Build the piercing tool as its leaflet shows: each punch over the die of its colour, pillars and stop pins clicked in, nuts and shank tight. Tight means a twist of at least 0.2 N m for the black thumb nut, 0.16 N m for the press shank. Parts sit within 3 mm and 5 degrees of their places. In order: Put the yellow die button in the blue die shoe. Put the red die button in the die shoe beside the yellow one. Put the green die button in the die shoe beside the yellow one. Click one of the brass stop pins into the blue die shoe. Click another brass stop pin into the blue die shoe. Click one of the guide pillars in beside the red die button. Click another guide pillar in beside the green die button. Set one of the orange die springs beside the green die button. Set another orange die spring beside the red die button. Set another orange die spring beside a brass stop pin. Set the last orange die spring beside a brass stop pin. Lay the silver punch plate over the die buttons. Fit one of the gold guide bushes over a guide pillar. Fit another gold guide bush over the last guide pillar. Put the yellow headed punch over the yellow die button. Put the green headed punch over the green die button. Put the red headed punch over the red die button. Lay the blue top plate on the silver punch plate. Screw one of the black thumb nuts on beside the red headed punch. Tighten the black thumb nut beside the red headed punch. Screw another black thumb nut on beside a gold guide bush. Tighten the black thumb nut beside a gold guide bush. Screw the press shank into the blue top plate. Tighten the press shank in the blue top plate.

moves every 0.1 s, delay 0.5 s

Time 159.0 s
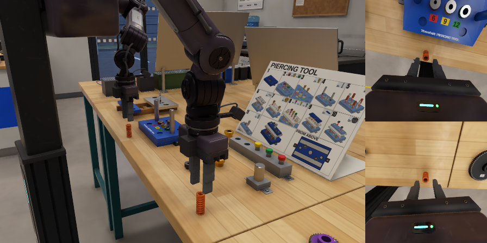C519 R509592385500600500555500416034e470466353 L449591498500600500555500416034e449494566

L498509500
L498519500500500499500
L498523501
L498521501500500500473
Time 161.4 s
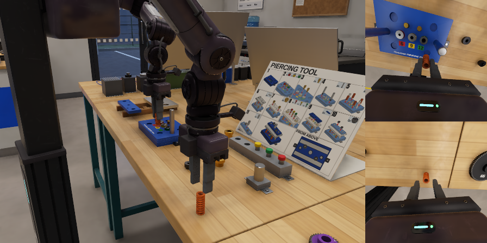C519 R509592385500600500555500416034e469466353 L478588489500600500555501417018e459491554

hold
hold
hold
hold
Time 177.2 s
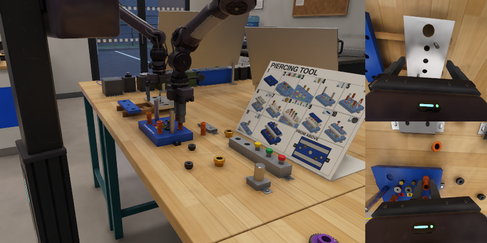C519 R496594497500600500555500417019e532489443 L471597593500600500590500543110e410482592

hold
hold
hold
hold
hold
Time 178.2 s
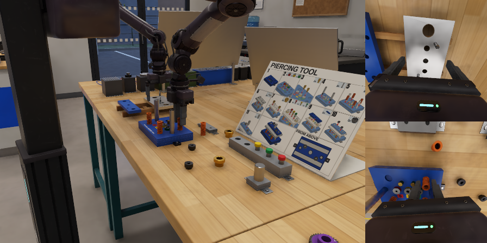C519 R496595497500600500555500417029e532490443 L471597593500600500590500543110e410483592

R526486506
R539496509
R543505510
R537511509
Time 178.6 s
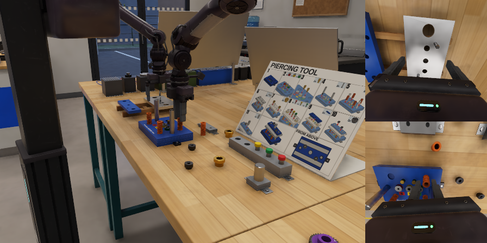C519 R497589498500600500555500417029e533486442 L471597593500600500590500543110e410482592

R522515505e498503507
R509514501
R502508499
hold
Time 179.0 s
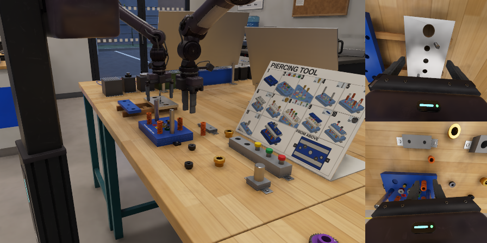C519 R512585501500600500555500417035e534483440 L471597593500600500590500543110e410483592

hold
hold
R499508498
R499518497
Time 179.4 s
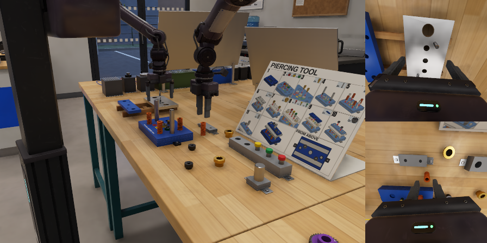C519 R518591503500600500555500417035e534484441 L471597593500600500590500543110e410482592

R499522496
R499520498501500500473
R499512499
hold
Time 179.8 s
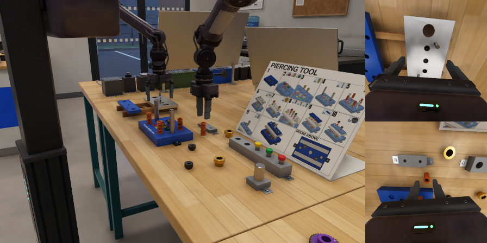C519 R518591503500600500555500417035e534485441 L471597593500600500590500543110e410482592

hold
hold
hold
R499498499
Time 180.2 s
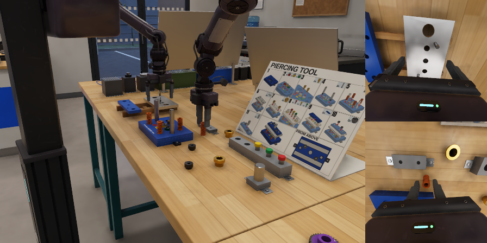C519 R518600502500600500555500417035e533489442 L471597593500600500590500543110e410482592

R496490500
R490481504
R474476515
R457476524
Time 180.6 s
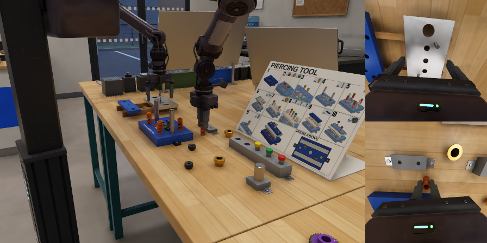C519 R518600502500600500555500417019e533489442 L471597593500600500590500543110e410482592

R446478530e487499543
R444481532
R451488528
R461497521
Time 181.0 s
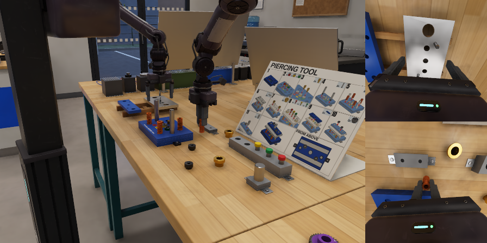C519 R515595504500600501555501416019e533487444 L471597593500600500590500543110e410482592

R478508511
R492515503
R499511499
R500503498
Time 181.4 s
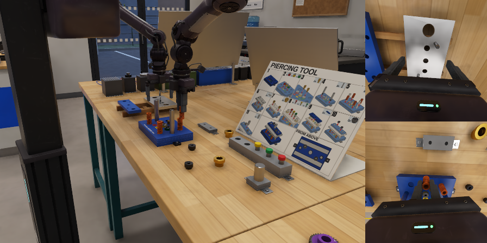C519 R490586519500600500555500417019e526488462 L471597593500600500590500543110e410482592

hold
hold
hold
hold
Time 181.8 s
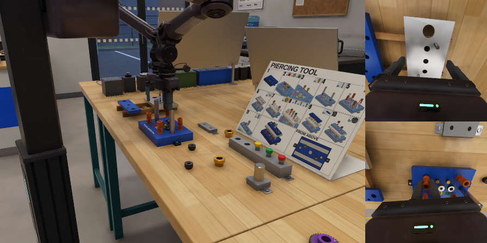C519 R484591523500600500555500417019e522491467 L471597593500600500590500543110e410482592

hold
R500500498
R500502498
R500504499
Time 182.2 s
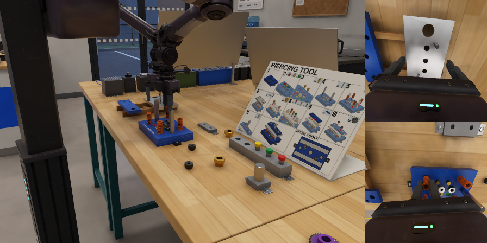C519 R484591523500600500555500417019e522491467 L471597593500600500590500543110e410482592

R499505499
R499505499
R500504498
R500504498
R500504498
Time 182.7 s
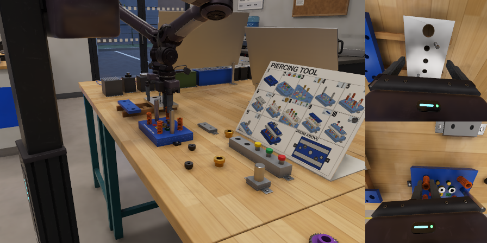C519 R484592523500600500555500417019e522492467 L471597593500600500590500543110e410482592

hold
hold
L500500498
L500501497
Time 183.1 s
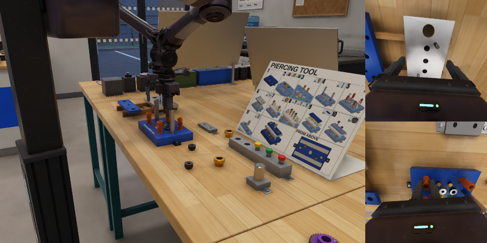C519 R484594523500600500555500417019e521493467 L471597593500600500590500543110e410482592

L500503497
L500504498
L499504499
L499504499
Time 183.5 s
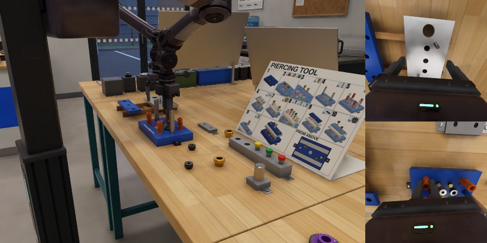C519 R484595523500600501555500417019e521493467 L471597593500600500590500543110e411483592

L499505498
L499505498
L500504499
hold
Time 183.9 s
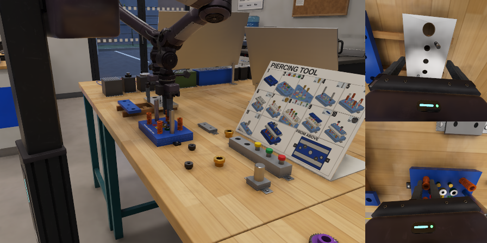C519 R484595523500600500555500417019e521493467 L471599592500600500590500543110e411484591

hold
R500500499500500500510 L499499498500500500482
hold
R500501498 L500499499
